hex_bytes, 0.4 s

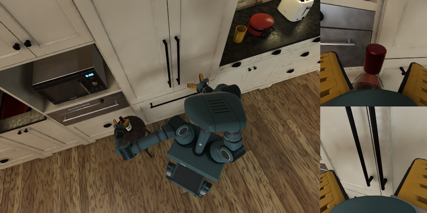R 136 1095 783, -65 0 76, 76 0 65, 87. L -489 1367 599, -2 8 100, 100 0 2, 84. Camera 2247, -10 88 46, 99 11 0

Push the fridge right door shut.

8008008008008008000009927FE5A3800800800006
